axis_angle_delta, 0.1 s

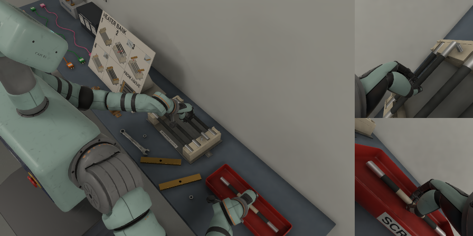R 370 -417 19, 25 -4 -97, 96 -14 26, 8, tips 12 29 104, 17 50 105, 3 50 105. L 492 -31 55, 13 -3 -99, -97 21 -14, 7, tips 13 -30 104, 17 -50 105, 3 -49 105. Base. Camera -108 -540 1011, 46 44 -77, 68 -74 -1

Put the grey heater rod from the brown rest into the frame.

right position: 0.0 0.0 -0.1; rotation: -0.26 -0.86 -0.44 0.1; gripper: 0.0; thumb: 0.2 1.6 -0.6; index: 0.0 -1.3 -0.5; middle: 0.0 -0.5 -0.3
left position: 0.0 0.0 -0.7; gripper: 0.0; thumb: 0.0 -1.8 -0.7; index: 0.0 1.2 -0.5; middle: 0.0 0.7 -0.3
base: 0.0 0.0 0.0
